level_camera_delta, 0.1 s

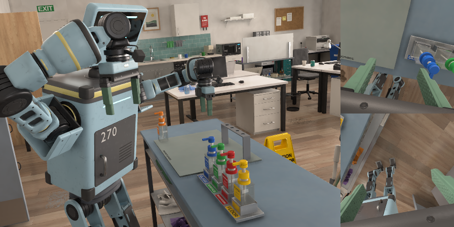R -143 180 826, 0 100 0, -49 0 -87, 110. L 138 367 1393, 0 100 1, 27 1 -96, 70. Base. Camera 1515, -2 25 97, 100 9 0

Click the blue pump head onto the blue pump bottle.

done
